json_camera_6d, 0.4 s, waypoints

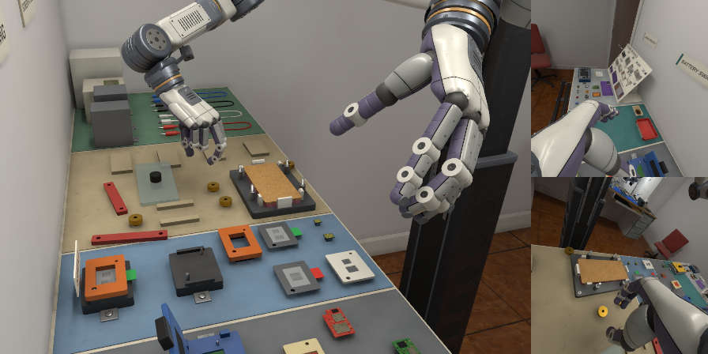R -127 -47 951, -3 88 48, 89 24 -38, 39, tips 15 20 124, 24 74 125, 7 74 125, -10 40 66, -21 39 60. L 92 -18 420, -71 67 19, -32 -55 77, 96, tips 15 12 123, 21 -106 124, 4 -106 125, -13 -107 122, -28 -104 102. Base. Camera 480, 3 -89 -46
{"right": {"position": [-0.127, -0.047, 0.951], "rotation": [0.450, -0.414, 0.792, 0.892, 0.243, -0.381], "gripper": 0.039, "thumb": [0.015, 0.020, 0.124], "index": [0.024, 0.074, 0.125], "middle": [0.007, 0.074, 0.125], "ring": [-0.010, 0.040, 0.066], "little": [-0.021, 0.039, 0.060]}, "left": {"position": [0.092, -0.018, 0.420], "rotation": [-0.620, -0.488, -0.614, -0.324, -0.554, 0.767], "gripper": 0.096, "thumb": [0.015, 0.012, 0.123], "index": [0.021, -0.106, 0.124], "middle": [0.004, -0.106, 0.125], "ring": [-0.013, -0.107, 0.122], "little": [-0.028, -0.104, 0.102]}, "base": [0.000, 0.000, 0.000]}

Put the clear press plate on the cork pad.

{"right": {"position": [-0.224, -0.042, 0.967], "rotation": [0.846, -0.237, 0.478, 0.532, 0.440, -0.723], "gripper": 0.038, "thumb": [0.015, 0.021, 0.124], "index": [0.024, 0.072, 0.125], "middle": [0.007, 0.073, 0.126], "ring": [-0.010, 0.040, 0.065], "little": [-0.021, 0.039, 0.060]}, "left": {"position": [0.092, -0.018, 0.420], "rotation": [-0.620, -0.488, -0.614, -0.324, -0.554, 0.767], "gripper": 0.096, "thumb": [0.015, 0.012, 0.123], "index": [0.021, -0.106, 0.124], "middle": [0.004, -0.106, 0.125], "ring": [-0.013, -0.107, 0.122], "little": [-0.028, -0.104, 0.102]}, "base": [0.000, 0.000, 0.000]}
